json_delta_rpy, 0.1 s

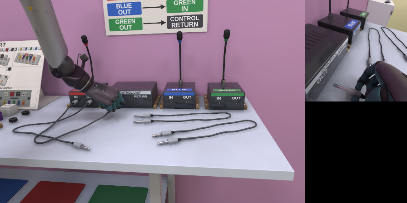R 650 -116 23, 43 6 -90, 14 -99 0, 2, tips 18 34 106, 18 57 108, 7 46 62, -10 43 56, -22 42 50. Base. Camera -102 -515 328, 90 30 -32, 30 -95 -5

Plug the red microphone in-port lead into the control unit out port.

{"arm": {"position": {"x": -0.3, "y": -0.2, "z": 0.4}, "grip": 0.00}}
